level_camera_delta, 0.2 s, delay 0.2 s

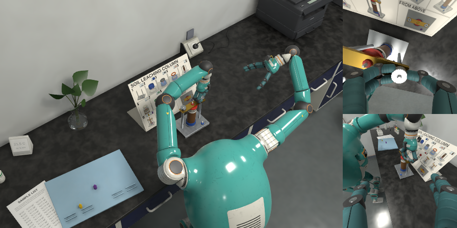R 458 1322 1393, -80 55 -25, -32 -4 95, 126, tips 0 -75 146, 12 74 147, -12 74 147. L 197 1467 1372, -1 100 2, 61 -1 79, 19, tips 0 19 129, 12 -16 130, -12 -18 130. Base. Camera 2467, 2 76 65, 100 -2 0

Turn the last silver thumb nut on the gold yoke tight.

R500500500 L502500499499546501485t500483490i500514493m500516492 B500500500
